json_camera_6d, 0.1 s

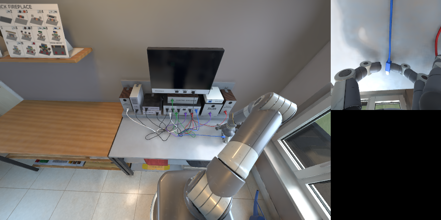R 523 248 1000, 7 67 74, 15 -74 65, 20, tips 0 -23 158, 30 125 157, 0 21 160, -30 124 158. Base. Camera 921, 0 -68 -74
{"arm": {"position": [0.523, 0.248, 1.000], "rotation": [-0.986, -0.065, 0.154, 0.151, -0.742, 0.653], "gripper": 0.020, "thumb": [0.000, -0.023, 0.158], "index": [0.030, 0.125, 0.157], "middle": [0.000, 0.021, 0.160], "ring": [-0.030, 0.124, 0.158]}, "base": [0.000, 0.000, 0.000]}

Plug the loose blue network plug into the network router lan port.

{"arm": {"position": [0.523, 0.252, 0.993], "rotation": [-0.986, -0.065, 0.154, 0.151, -0.741, 0.655], "gripper": 0.020, "thumb": [0.000, -0.023, 0.158], "index": [0.030, 0.124, 0.157], "middle": [0.000, 0.021, 0.160], "ring": [-0.030, 0.126, 0.156]}, "base": [0.000, 0.000, 0.000]}
